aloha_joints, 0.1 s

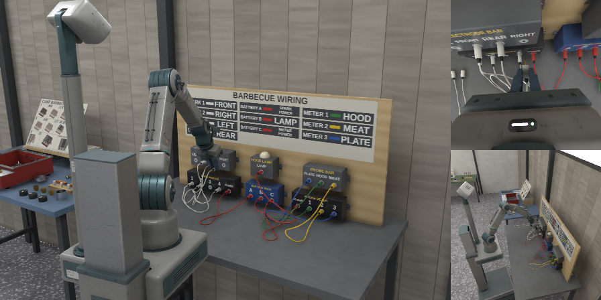R joints -21 34 -14 100 -3 21 23, 673 85 172, 46 -6 -89, -16 -99 -1, 12. Torso joints 554. Camera -1039 -737 773, 88 40 -27, 41 -91 -2
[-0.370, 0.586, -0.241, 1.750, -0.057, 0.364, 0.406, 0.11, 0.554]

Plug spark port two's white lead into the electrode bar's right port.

[-0.342, 0.621, -0.224, 1.693, -0.048, 0.380, 0.392, 0.00, 0.554]
